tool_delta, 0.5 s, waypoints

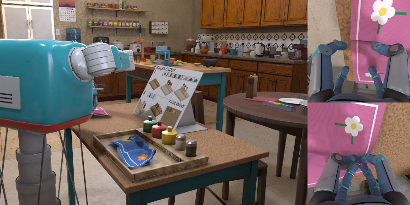R -328 362 1448, 6 99 -13, -29 -11 -95, 6, tips 0 -11 121, 9 0 120, 0 9 120, -6 0 119. L -424 375 1626, -8 99 12, 95 11 -28, 66, tips 0 40 122, 39 0 123, 0 -39 123, -40 0 123. Base. Camera 1183, 0 21 98, 100 -1 0

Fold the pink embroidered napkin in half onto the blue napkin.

R500500500500500500494t500512493i484500490m500484490r514500491 L499502514501501500501t500499500i501500501m500500501r500500501 B500500500
